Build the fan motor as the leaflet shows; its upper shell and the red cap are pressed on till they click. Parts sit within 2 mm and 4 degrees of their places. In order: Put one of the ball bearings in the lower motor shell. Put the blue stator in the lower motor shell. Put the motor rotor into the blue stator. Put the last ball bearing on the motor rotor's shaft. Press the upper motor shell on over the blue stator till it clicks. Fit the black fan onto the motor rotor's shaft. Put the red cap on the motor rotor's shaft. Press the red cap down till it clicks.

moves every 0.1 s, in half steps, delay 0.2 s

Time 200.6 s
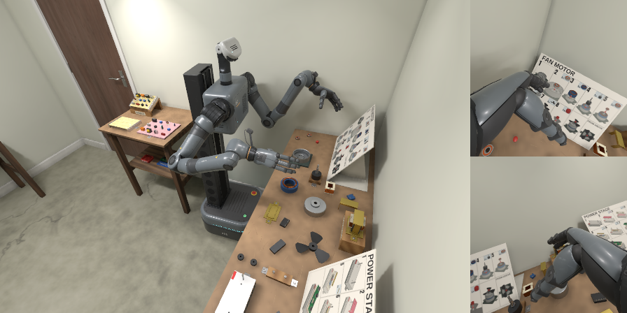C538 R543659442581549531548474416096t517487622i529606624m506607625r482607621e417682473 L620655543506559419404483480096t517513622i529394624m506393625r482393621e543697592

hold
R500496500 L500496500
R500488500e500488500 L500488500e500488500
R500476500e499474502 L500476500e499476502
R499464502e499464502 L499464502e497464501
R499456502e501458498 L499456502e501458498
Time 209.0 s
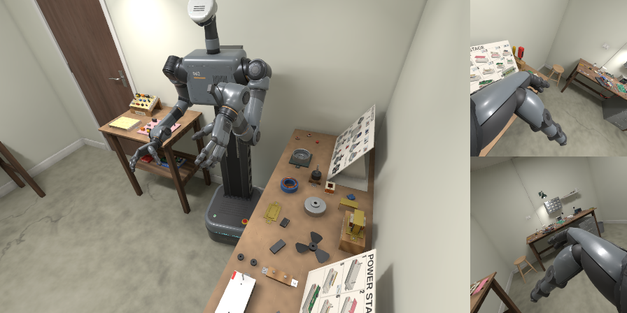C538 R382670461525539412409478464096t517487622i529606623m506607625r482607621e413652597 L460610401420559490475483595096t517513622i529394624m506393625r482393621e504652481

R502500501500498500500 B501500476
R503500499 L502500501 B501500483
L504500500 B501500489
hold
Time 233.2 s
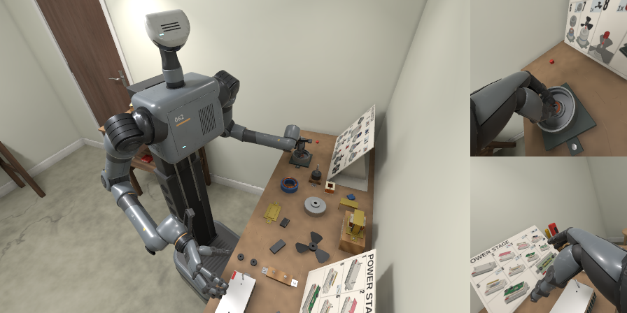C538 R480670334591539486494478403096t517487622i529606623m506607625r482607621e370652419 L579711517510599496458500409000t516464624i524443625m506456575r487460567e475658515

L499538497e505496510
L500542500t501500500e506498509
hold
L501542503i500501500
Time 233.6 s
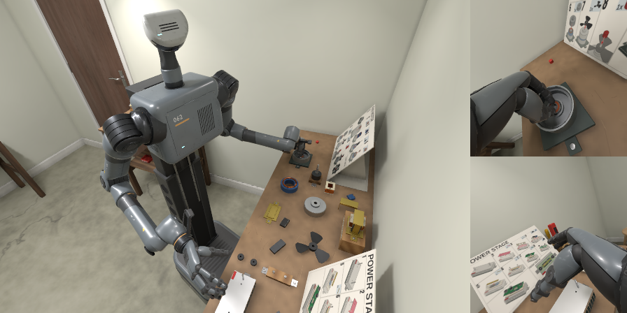C538 R479670333591539486494478403096t517487622i529606623m506607625r482607621e370651419 L579712517511599495458500409000t516463623i524443625m506456575r487460567e476658516

Lt502497499i500503499r500500499
Lt502490497i499510496m500500497r500500497
Lt503483494i499516493
Lt504480493i499517492m500500497r500500497
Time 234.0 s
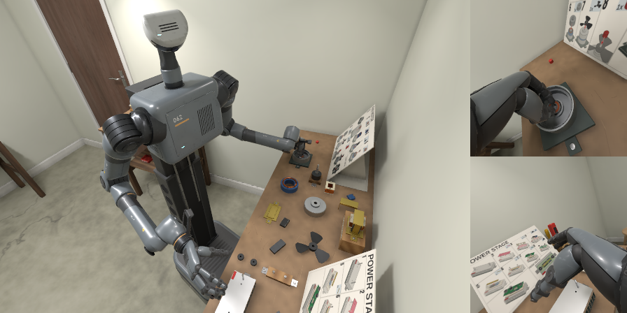C538 R479670333591539486494478403096t517487622i529606623m506607625r482607621e370652419 L579712517511599495458500409000t516463623i524444624m506456575r487460566e476658517

Lt504480492i499514492m500500497r500500497
L503538511t505482493i499513493m500500497r500500497
L501526513t504485495i499510495r500500499
R510498506 L500502512t504496499i500501499m500500502r500500502
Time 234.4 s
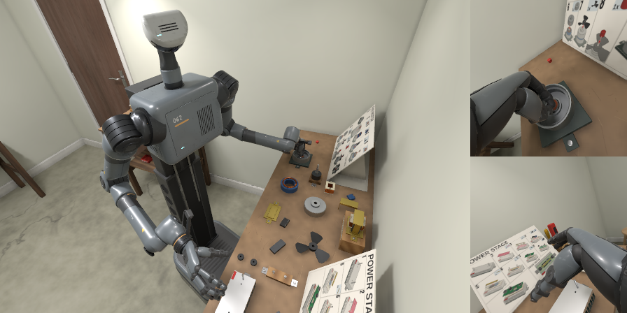C538 R479670333591539486494478403096t517487622i529606623m506607625r482607621e370652419 L579712516511599494457500410000t514457621i524451621m506456570r487460562e476658516

L496472514t503508502i501491503m500500505r500500504
L492436514t502512502i501488503m500500505r500500505
L484422511t501511502r500500503e489488517
R493500496 L480434509e489488517
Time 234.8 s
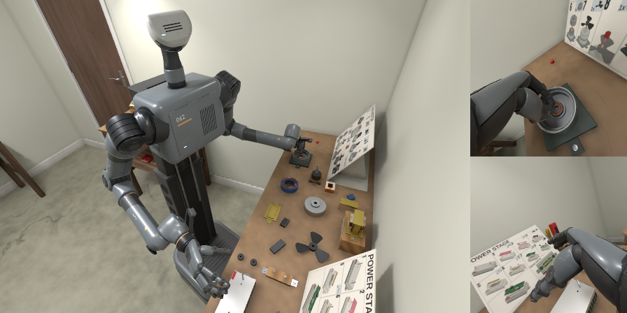C538 R481670334591539486495478403096t517487622i529606623m506607625r482607621e370652420 L579709518509599495458499409000t516460622i524446623m506456573r487460564e475658517

L486458508
hold
hold
L502502501
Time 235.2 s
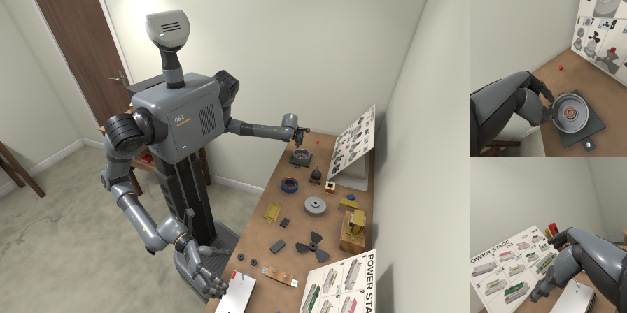C538 R480670334591539486495478403096t517487622i529606623m506607625r482607621e370652419 L576696520509599495458500409006t516469623i525438625m506456575r487460566e472656520

hold
hold
hold
hold
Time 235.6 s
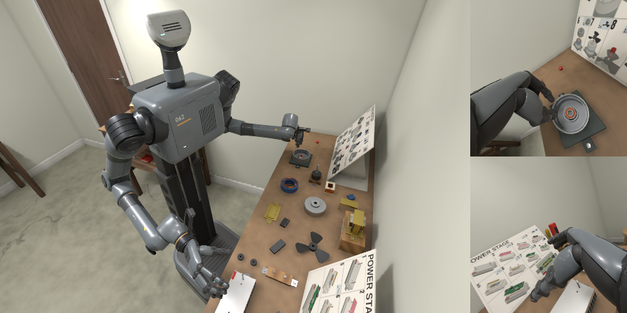C538 R481670334591539486495478403096t517487622i529606623m506607625r482607621e370652419 L576696520509599495458500409006t516469623i525438625m506456575r487460566e472655520

hold
hold
Lt500502501i500497501m500500501
Lt500511502i501487503m500499512
Lt500525502i503472502m500489532
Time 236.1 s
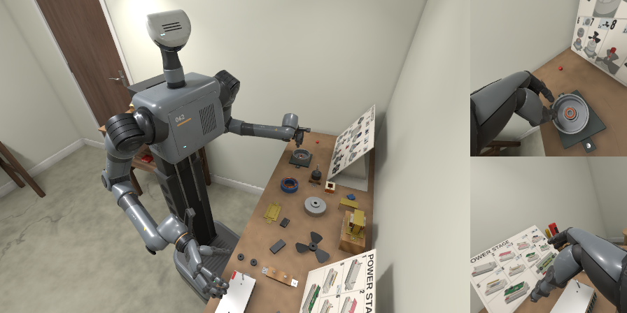C538 R481670334591539486494478403096t517487622i529606623m506607625r482607621e370652419 L576697520509599495458500409006t516469623i525438625m506456575r487460567e472655520

L500500500t500536499i503464498m500460545
Lt501533497i503470496m500441536
Lm500454517
Lm500472502
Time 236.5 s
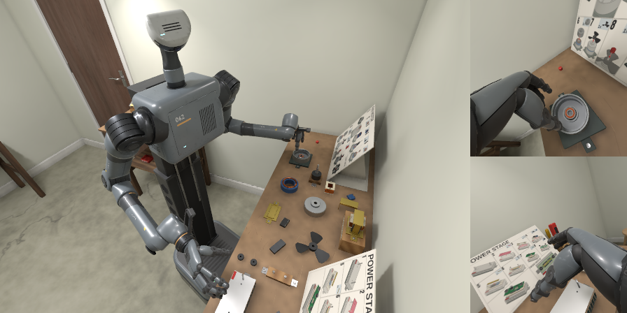C538 R481670334591539486494478403096t517487622i529606623m506607625r482607621e370652419 L576697520509599495458500409063t516499625i528405626m506433617r487460566e472655520

Lt500503499
hold
hold
hold
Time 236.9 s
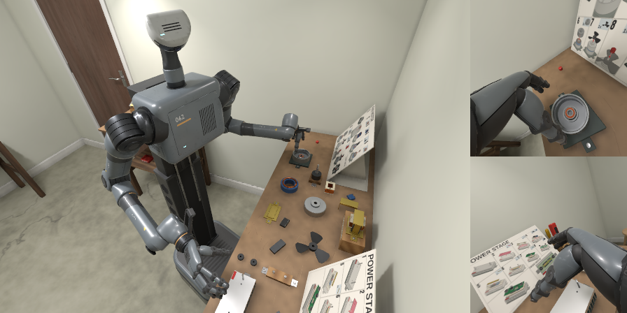C538 R481670334591539486494478403096t517487622i529606623m506607625r482607621e370652419 L576696520509599495458500409096t517512622i529394624m506394625r487460567e472655520

hold
L495486492498504496500
L487474480495508492500e477490507
L471478451491510487500e460478522
L456492423488512485500e445472520
L447498410487516483500e445466524
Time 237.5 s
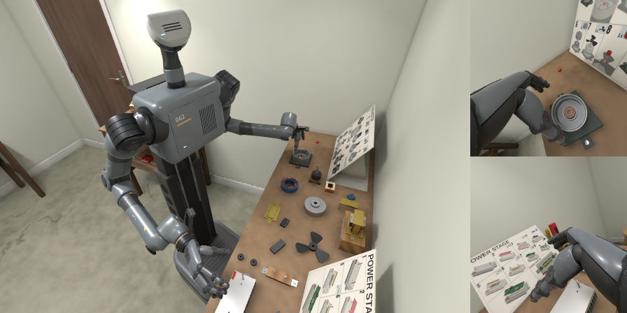C538 R481670334591539486494478403096t517487622i529606623m506607625r482607621e370652419 L575694518512599493455499411096t517513622i529394624m506393625r487460567e470655521

L445500407487516483500e444468517
L448502406487516483500e454470516
L448502406487516483500e465468518
L447502408486516484500e466472509
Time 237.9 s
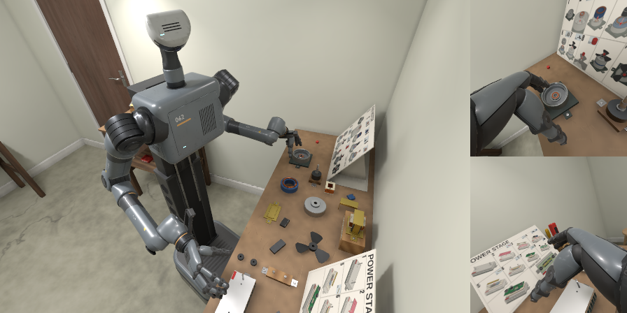C538 R481670334591539486494478403096t517487622i529606623m506607625r482607621e370652419 L565693500522596484445498416096t517513622i529394624m506393625r487460567e458648525

L449502409486516484500e463480496
L454508415487516483500e481482507
L460518425489516484500e501482522
L474532455490512486500e504486519
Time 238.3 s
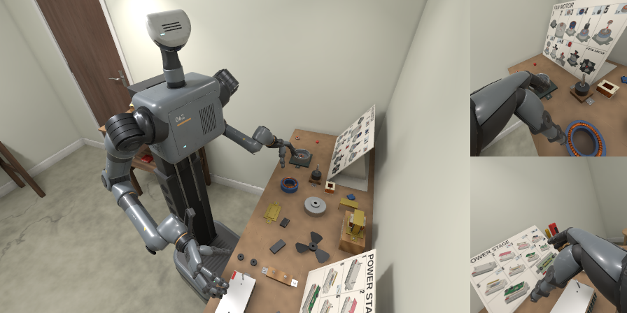C538 R481670334591539486494478403096t517487622i529606623m506607625r482607621e370652419 L554693479532591472436499424096t517513622i529394624m506393625r487460567e450643527

L490538482492510490500
L498526496
R500500500
hold
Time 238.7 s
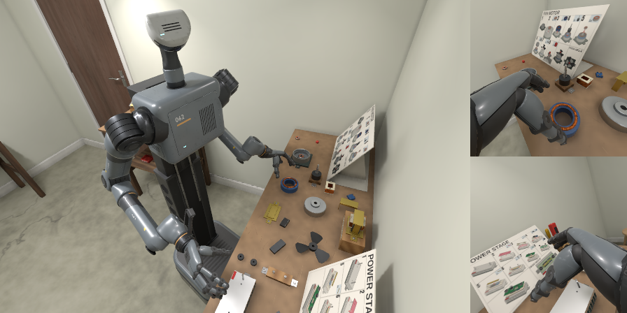C538 R481670334591539486495478403096t517487622i529606623m506607625r482607621e370652419 L548698468538585463429501430096t517513622i529394624m506393625r487460567e450640530

hold
hold
hold
hold
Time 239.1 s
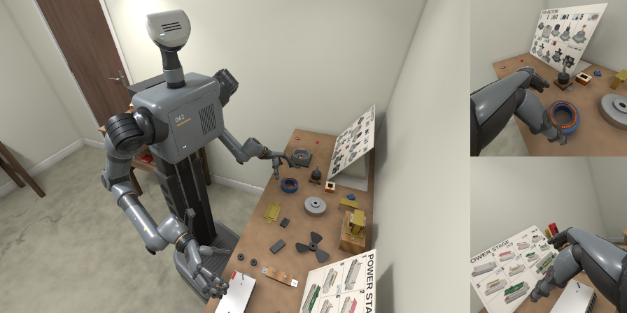C538 R481670334591539486494478403096t517487622i529606623m506607625r482607621e370652419 L548699468538584462428501431096t517513622i529394624m506393625r487460567e450640530

hold
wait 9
L505520492
L512542484
L518552478
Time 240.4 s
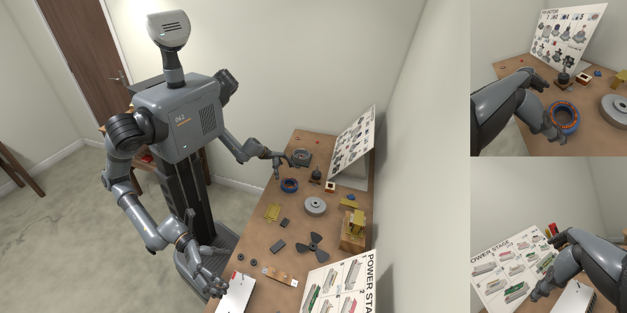C538 R481670334591539486494478403096t517487622i529606623m506607625r482607621e370652419 L548699468538584462428501431096t517513622i529394624m506393625r487460567e450640530

L518552478e527530479
L517546480
L514536485
L508520491
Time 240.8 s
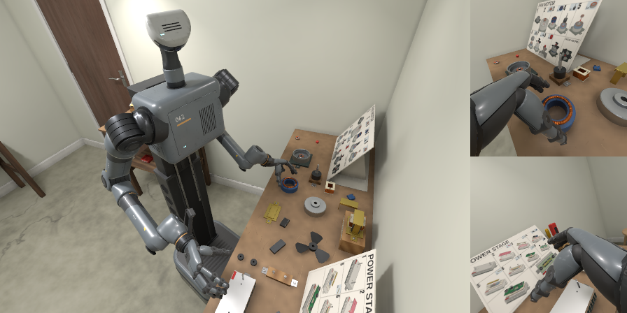C538 R481670334591539486494478403096t517487622i529606623m506607625r482607621e370652419 L551710464538584462428501430096t517513622i529394624m506393625r487460567e454646526

hold
hold
hold
hold
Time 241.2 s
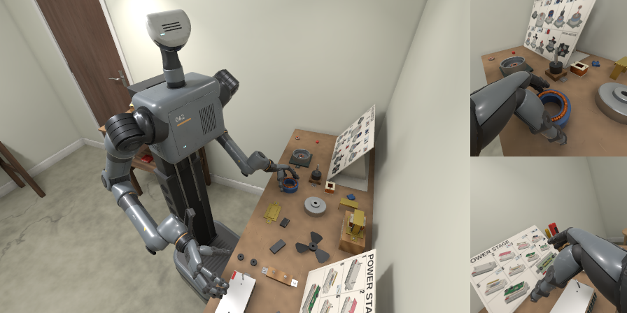C538 R481670334591539486494478403096t517487622i529606623m506607625r482607621e370652419 L553715461538584462428501431096t517513622i529394624m506393625r487460567e457649523

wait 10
Lt500490502i499507501m500503500
Lt500488502i499512501m500509500
Li499514500m500512500
Lt500494500i500505500m500512500
Lt500493501i500502501m500501500
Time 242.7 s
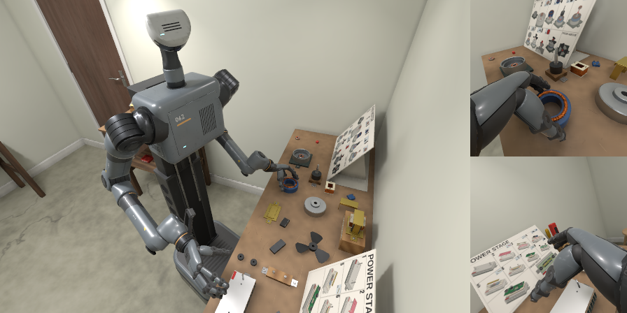C538 R481670334591539486494478403096t517487622i529606623m506607625r482607621e370652419 L553714461538584462428501430089t517505623i528402625m506397625r487460567e457649523

Lt500482502i500507502m500502501r500500498
Lt501472501i499513502m500508501r500500497
Lt501472500i499514501m500511500
L501498503t502473500i499515501m500513500r500500497
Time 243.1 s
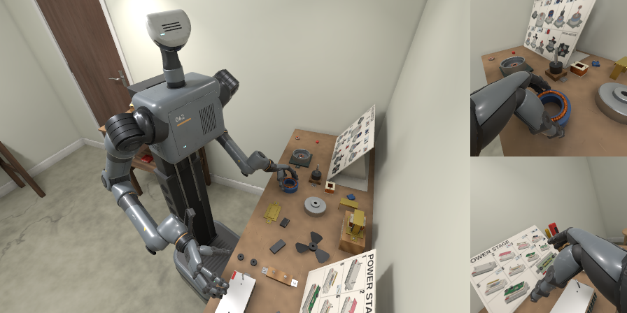C538 R481670334591539486494478403096t517487622i529606623m506607625r482607621e370652419 L553714461538584462428501431082t517502624i528404625m506402625r487460566e457649523

L501482503r500500497
L501464503
L501448498i499516501r500500497
L497444501e495490511
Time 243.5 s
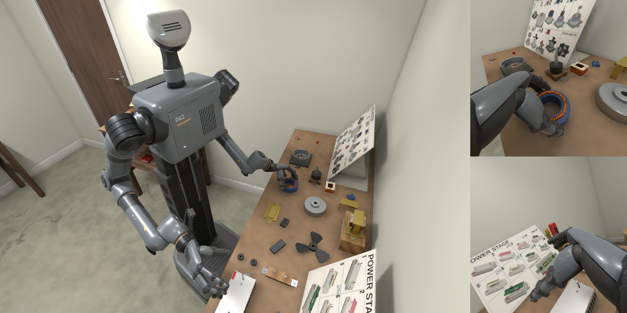C538 R481670334591539486494478403096t517487622i529606623m506607625r482607621e370652419 L553714462537585462428501430080t515500624i528404625m506403625r487460562e456649523

L497462501
Lt505473500r500499498
L500496500
hold
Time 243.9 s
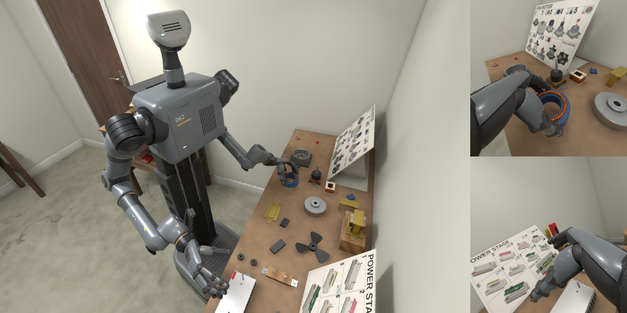C538 R481670334591539486494478403096t517487622i529606623m506607625r482607621e370652419 L553704462538585462428501430081t515500624i528404625m506403625r487460559e455647525

Lr500499499
hold
L505488510500498500500
L519478526500492500500
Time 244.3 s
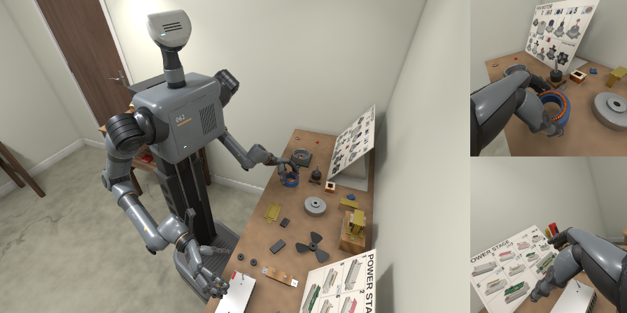C538 R481670334591539486495478403096t517487622i529606623m506607625r482607621e370652419 L553705462537585462428501430081t516500624i528404625m506403625r487458557e455647525

L535466546500484500500
L547456557500478500500e513506499
L555450567500476500500e519508500
L556448573502476501500t505472499r500499499e523510498
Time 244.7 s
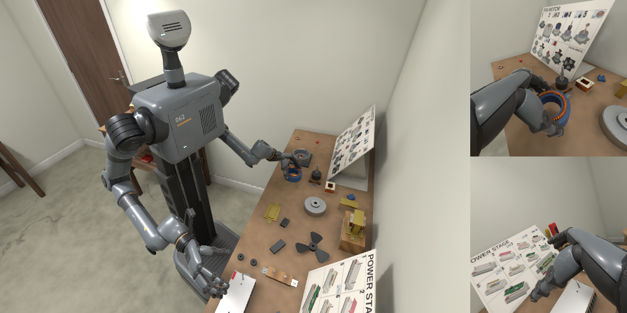C538 R481670334591539486494478403096t517487622i529606623m506607625r482607621e370652419 L559700469540585465434500425081t516500624i528404625m506403625r487458557e456647525

L553456578502474501500e523512493
L550466583500470500500e525514494
L544482589500470500500e522512495
L536498593502470501500e518508495
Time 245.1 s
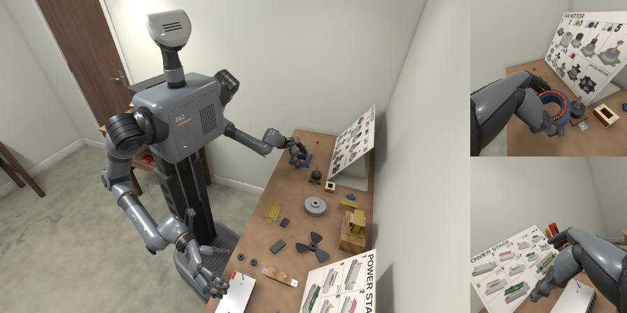C538 R481670334591539486495478403096t517487622i529606623m506607625r482607621e370652419 L571691485545585473450499413080t517500624i528404625m506403625r486457556e460649524

L524516593502470501500e512506496
L515530589502472501500e507504497
L506532577500478500500e504502498
L500524557501484498500e501500498
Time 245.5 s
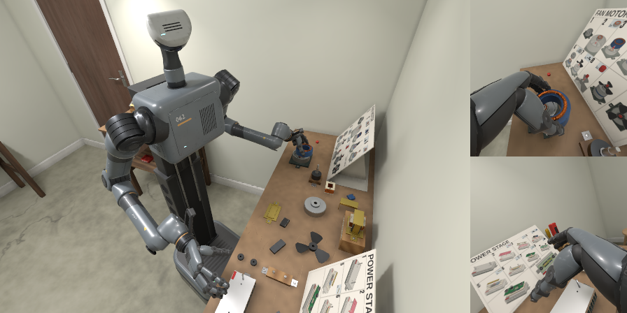C538 R481670334591539486495478403096t517487622i529606623m506607625r482607621e370652419 L579693505549586484470499404080t518500624i528404625m506403625r486457556e464652523

L498514534503490499500
hold
L497496501500498500500
hold
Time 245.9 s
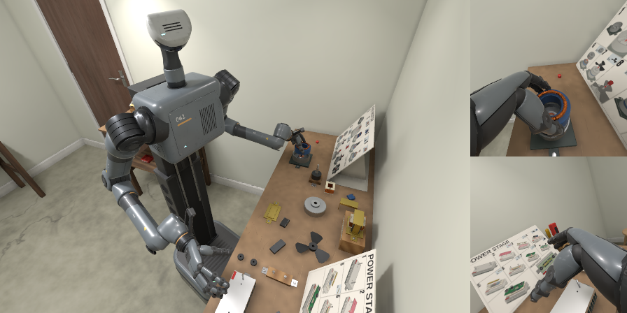C538 R481670334591539486495478403096t517487622i529606623m506607625r482607621e370652419 L580699517550586489481499402080t518500624i528404625m506403625r486457556e465652523

Lt502473500
hold
hold
hold
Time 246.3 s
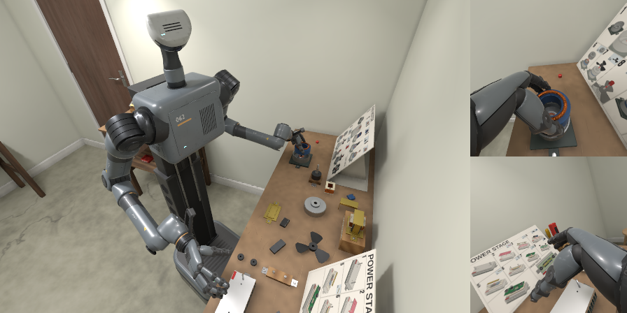C538 R481670334591539486494478403096t517487622i529606623m506607625r482607621e370652419 L580699516550586489481499402081t517500624i528404625m506403625r486457556e465652523

hold
L497492498
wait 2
Lt505473500m499512499
L497508501
